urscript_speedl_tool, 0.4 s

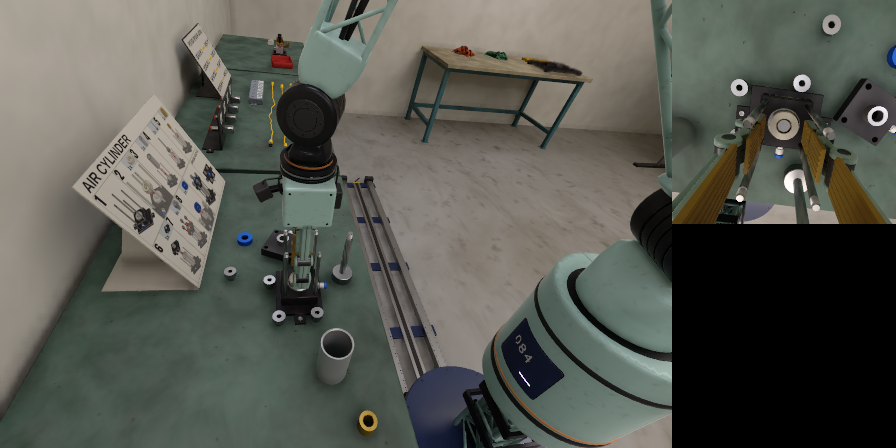R -12 508 448, 0 100 0, -15 0 99, 52. Camera 1433, 8 64 76, 99 -12 0

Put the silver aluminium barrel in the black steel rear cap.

speedl(in_tool([-0.001, -0.004, -0.198, 0.00, 0.00, 0.00]), a=5)
rq_move(179)
